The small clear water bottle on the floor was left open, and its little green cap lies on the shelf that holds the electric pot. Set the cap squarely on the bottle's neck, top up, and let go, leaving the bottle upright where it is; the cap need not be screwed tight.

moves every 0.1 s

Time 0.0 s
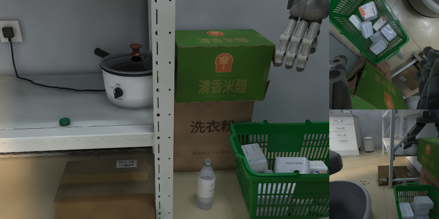C528 R600568469500600500434500425152t500408676i530590678m500590678r470590678e616463378

Rt500501500i500498500m500498500r500498500
Rt500492495i500499499m500499499r500499499
Rt500508503i500484505m500484505r500484505
Rt500524509i500484505m500484505r500484505
Rt500524509i500484504m500484504r500484504
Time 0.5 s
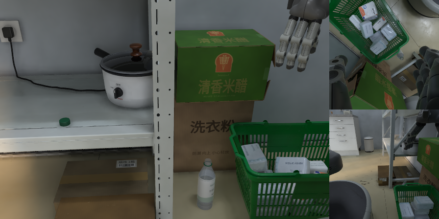C528 R600568469500600500434500425144t500412677i530579681m500579681r470579681e616463378

Rt500525507i500484503m500484503r500484503
Ri500485502m500485502r500484502
Rt500512502i500486502m500486502r500484502
Rt500510501i500489500m500489500r500484501
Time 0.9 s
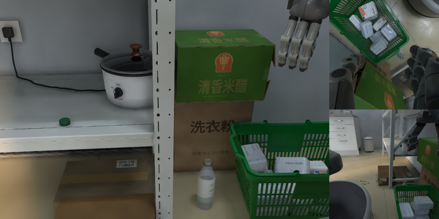C528 R600568469500600500434500425104t500435684i530562684m500562684r470561684e616463378

Rt500510501i500492500m500492500r500484501
Rt500509500i500494499m500494499r500484500
Rt500509499i500494499m500494499r500484499
Rt500509499i500495499m500495499r500484499
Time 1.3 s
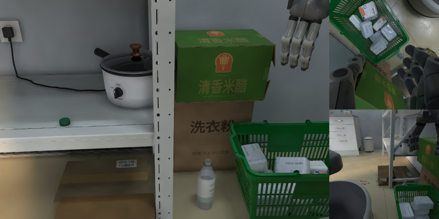C528 R600568469500600500434500425084t500445685i530552684m500552684r470542685e616463378

Rt500510499i500495499m500495499r500484498
R495501497500502500500t500511498i500495499m500495499r500484497
R488503492499506501500t500510498i500495499m500495499r500484497
R480505486498510502500t500510497i500495498m500495498r500485496
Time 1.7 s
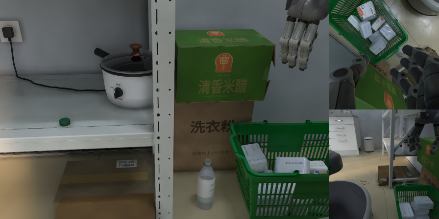C528 R599569468500600500432500426069t500455683i530547683m500547683r470526682e615463377

R473507481497512502500t500509496i500496498m500496498r500485495
R466508476497515502500t500509496i500496498m500496498r500485494
R463510472496517502500t500509496i500495498m500495498r500486494
R461510470496517503500t500509496i500495498m500495498r500486494
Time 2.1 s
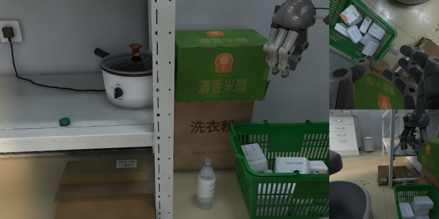C528 R583573457496600495417494445051t500467679i530541680m500541680r470506676e610461374

R460511469496518503500i500495498m500495498r500486493
R461511468495518503500r500487493
R461511467495518503500r500487492
R461511467495518503500r500488492
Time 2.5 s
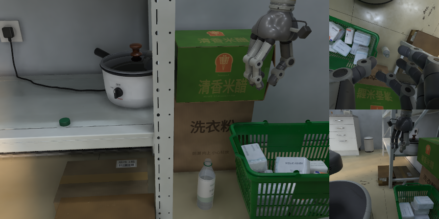C528 R565578442490599491405488471041t500473676i530537678m500537678r470490668e606459370

R461511468495517503500r500491493
R462511469496517504500r500494494
R461511470496518504500r500496495
R461510471495518504500r500497495
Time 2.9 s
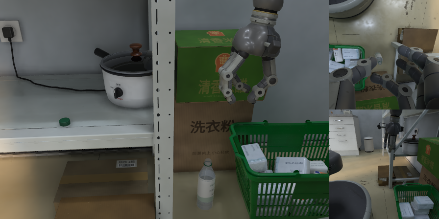C528 R548583428482598488402482499040t500473676i530537678m500537678r470481660e602458367

R462511472495518504500r500497496
R463510474496518503500r500498496
R463510476496518503500r500498496
R463509479497518504500r500498496
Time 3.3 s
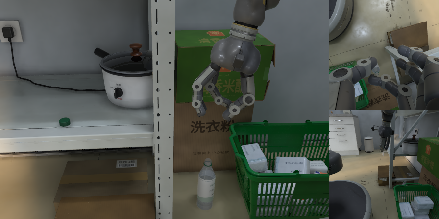C528 R530588416475596488406479528040t500473676i530536678m500537678r470478655e597458367

R464509481497518504500r500498496
R464508483497518504500r500499496
R464508485497518504500r500499496
R465507488497517503500r500499496
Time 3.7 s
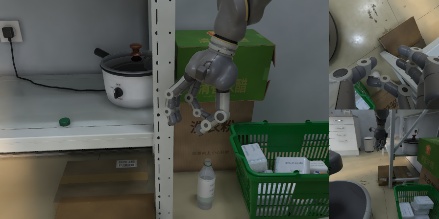C528 R516591409468594491417477551040t500473676i530536678m500536678r470476651e592459367

R465507491497517503500r500499496
R466506494497518503500r500499495
R467505495497518503500r500499495
R467505498498518503500r500499495
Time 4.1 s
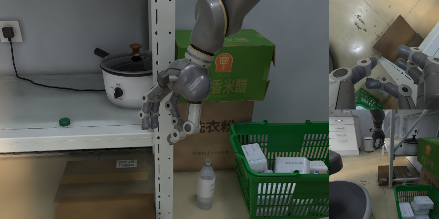C528 R498594405462592496438478575040t500473676i530536678m500536678r470475644e584462369

R467504500498517503500r500499495
R468504502497517503500r500499495
R467503505497518503500r500499495
R467503507498519503500r500500495
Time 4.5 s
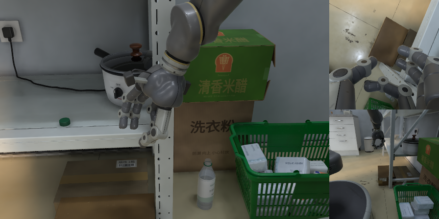C528 R484596407458591503462480590040t500473676i530536678m500536678r470474638e574465368

R468503510498518503500r500500495
R468503512497518502500r500500495
R468502514497518502500r500500495
R468501516498518503500r500500495
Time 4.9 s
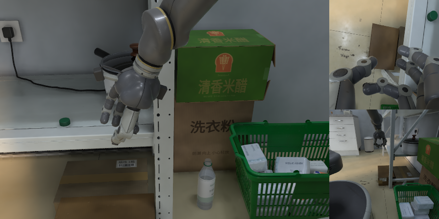C528 R469598412458590511489483598040t500473676i530536678m500536678r470474632e561470365

R469501519498519503500r500500495
R469500520497518503500r500500495
R470500522497518503500r500500495
R470500525497518503500r500500495
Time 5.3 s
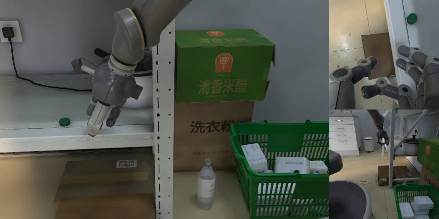C528 R457598420458589517514488598040t500473676i530536678m500536678r470474627e548478362

R469500526497518503500r500501495
R473499527497517503500r500501496
R476499524498515503500r500501496
R480499521499512502500
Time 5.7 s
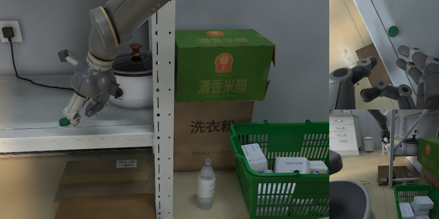C528 R444598432460589523541494591040t500473676i530536678m500536678r470474621e537489361

R484499517499510502500
R489499513499507502500
R492499509500505501500
R496499506500503501500
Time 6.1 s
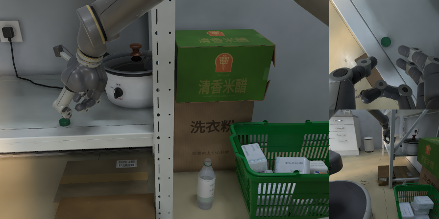C528 R437597439462589527554497584040t500473676i530536678m500536678r470475619e531495361

R498499502
hold
hold
R499500500
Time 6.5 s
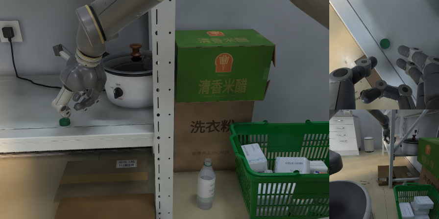C528 R437597440462588528554497584040t500473676i530536678m500536678r470475619e531496362

R494502503
R488505507
R481510511
R477513513
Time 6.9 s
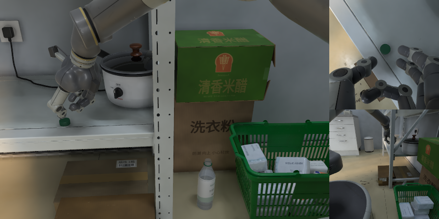C528 R433599442462588527554497584040t500473676i530536678m500536678r470475619e528502364

R480515512
R486514509
R491511505
R496509502
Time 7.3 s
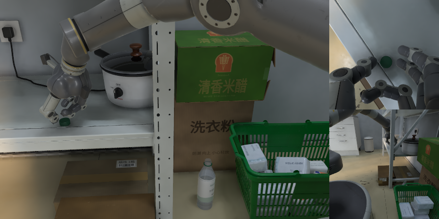C528 R425605446462588527554497584040t500473676i530536678m500536678r470475619e524514369

R499504501
hold
hold
hold
R500502500
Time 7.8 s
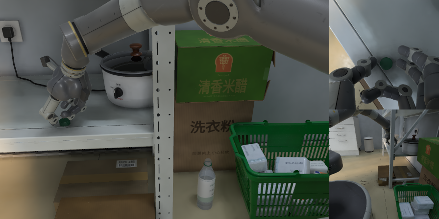C528 R424607447462588528554497584040t500473676i530536678m500536678r470475619e524515369

R500504501
R500505501
R500505500
R500505500
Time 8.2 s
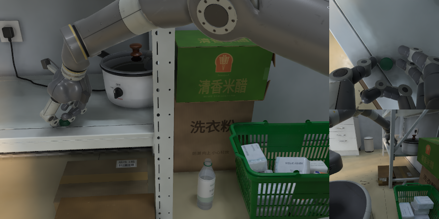C528 R424609447462588527554497584040t500473676i530536678m500536678r470475619e523516369

R501505500
R501506500
R500500500
hold
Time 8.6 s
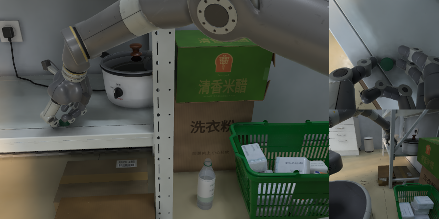C528 R424609447461588527554498584040t500474676i530536678m500536678r470475619e524516370

hold
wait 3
R501501500t500499500
R501502500
hold
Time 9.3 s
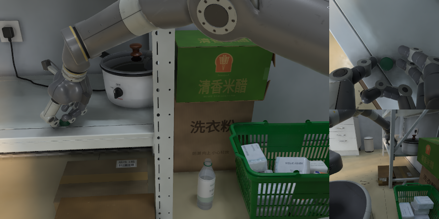C528 R424610447461588528554498584040t500473676i530536678m500536678r470475619e524516369

R500502500
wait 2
Rt500500501m500492502
hold
Rm500492501
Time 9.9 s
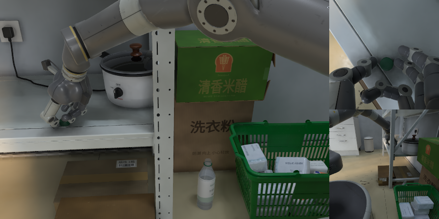C528 R424609447461588527554498584034t500474676i530536678m500531680r470475619e524516369

Rm500489499
Rt500499501m500489499
Rm500489498
Rt500498500m500489498
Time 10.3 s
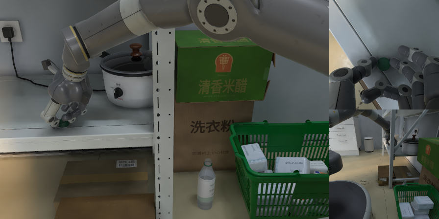C528 R424609447461588527554498584026t500473676i530536678m500522679r470475619e524516370

Rm500488497
Rt500499499
Rt500501498
Rt500503498
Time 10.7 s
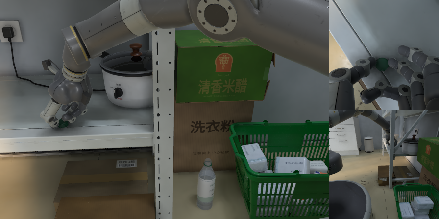C528 R424610447461588527554498584025t500470676i530536678m500518679r470475619e524516370

Rt500506498
R501501499t500509499
R504493496500499499500t500511499
R508485491499498498500t500514499
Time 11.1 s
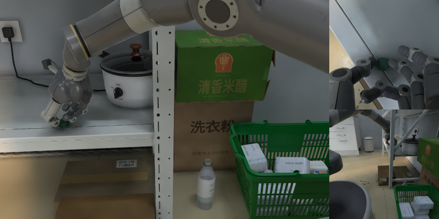C528 R426608446462589527553497584024t500473676i530536678m500520679r470475619e524514369

R515481483498496497500t500514498
R523483475497494495500
R531486468496492494500
R536489466496491494500
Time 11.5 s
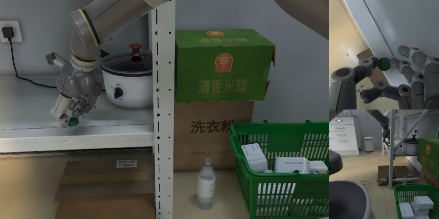C528 R435601436465591520546498589023t500476677i530536678m500523680r470475619e530499364

R539493466496491494500
R541496467497490494500
R542498468497490495500
R543500470497491495500
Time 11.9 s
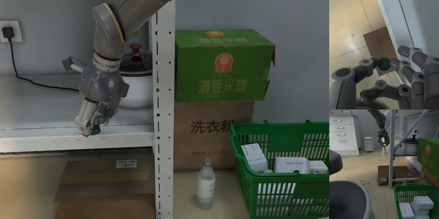C528 R453599421469594512532499595023t500477677i530536678m500523680r470475619e541483359

R545503472498490496500
R547504474499490498500
R549506477499491499500
R549508480498491499500
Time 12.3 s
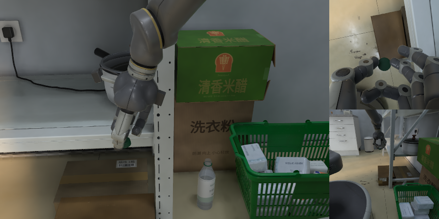C528 R477602408470595506517499599023t500477677i530536678m500523680r470475619e554472358

R549510485498490500500
R549511489499491501500
R546512494499492502500
R541512498499493502500
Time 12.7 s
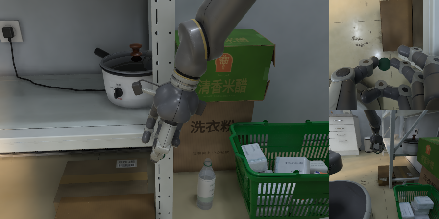C528 R497607403467595501503500600023t500477677i530536678m500523680r470475619e568465362

R536513502499494502500
R533513505499494502500
R532513509499495503500
R531513511499496503500
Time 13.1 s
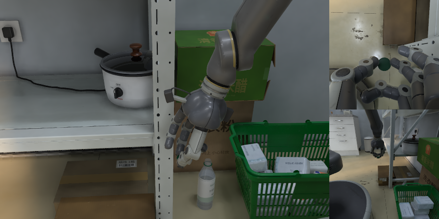C528 R512612406463593497495501600023t500477677i530536678m500523680r470475619e578465372

R531515514499495503500
R531517519499495503500
R533520526499496503500
R534522531499496503500
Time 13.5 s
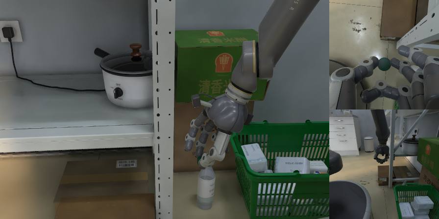C528 R527621416460591493488502599023t500477677i530536678m500523680r470475619e589470386

R532523536499496503500
R528522539500496503500
R526522542500497502500
R523522543500498502500
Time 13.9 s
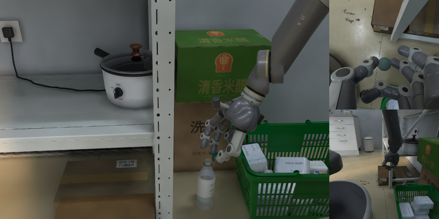C528 R539630433456589490482502598023t500477677i530536678m500523680r470475619e598480402

R520522544
R518521545500499501500
R515520546500499501500
R514520547
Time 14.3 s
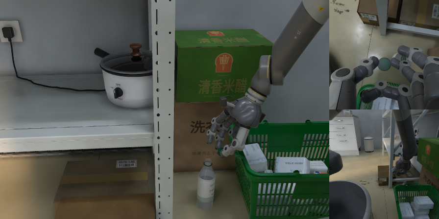C528 R547640454455588489480503598023t500477677i530536678m500523680r470475619e602494413

R511518542
R508515536500500500500
R506512530
R505510524501500500500
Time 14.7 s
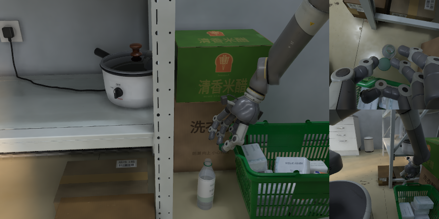C528 R550646468455588488480503598023t500477677i530536678m500523680r470475619e601506420

R503506516
R501504511
R500502506
hold
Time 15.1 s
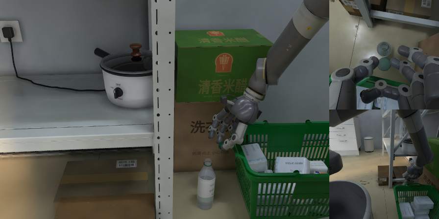C528 R551648473455588488480503598023t500477677i530536678m500523680r470475619e601510422

R500499500
hold
hold
hold
R490505497
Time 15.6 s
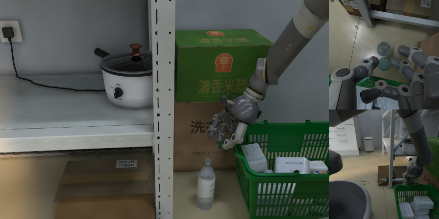C528 R551648473455588489480502598023t500477677i530536678m500523680r470475619e601510422

R480510494501500500500
R475515493
R477516493501500501500
R483516495
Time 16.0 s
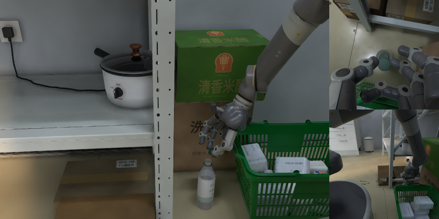C528 R541654470454588489480501598023t500477677i530536678m500523680r470475619e596514424

R490513497
R495509498501500500500
R499506499
R500502500
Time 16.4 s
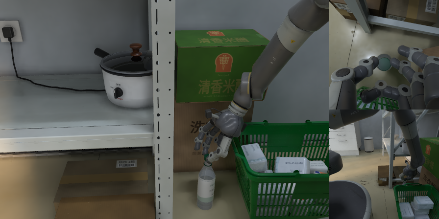C528 R538659469454588490480500598023t500477677i530536678m500523680r470475619e595517425

hold
R500500500
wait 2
R500501500
R500502500500501500500
